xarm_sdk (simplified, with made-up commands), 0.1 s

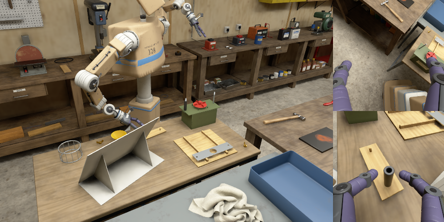R 145 -324 78, 72 39 -57, 48 -88 1, 36, tips 0 -27 146, 0 26 146. L 293 427 497, 65 -19 -73, -2 -97 24, 126, tips 0 75 146, 0 -74 147. Base. Camera 755 -1467 924, -32 81 -49, 93 37 1
right.set_servo_cartesian([145.3, -324.5, 77.9, 179.3, -55.0, 29.4])
right.set_gripper_position(245)
right.move_thumb(0.0, -26.7, 146.3)
right.move_index(0.0, 26.2, 146.5)
left.set_servo_cartesian([292.6, 427.4, 497.1, 162.1, -39.7, 10.6])
left.set_gripper_position(850)
left.move_thumb(0.0, 74.6, 146.0)
left.move_index(0.0, -74.1, 146.5)
base.move(0.0, 0.0, 0.0)

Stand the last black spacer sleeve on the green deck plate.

right.set_servo_cartesian([150.8, -321.6, 64.0, 179.4, -54.8, 29.4])
right.set_gripper_position(247)
right.move_thumb(0.0, -27.4, 145.8)
right.move_index(0.0, 26.6, 146.1)
left.set_servo_cartesian([292.7, 427.5, 497.1, 162.0, -39.6, 10.7])
base.move(0.2, 0.2, 0.0)
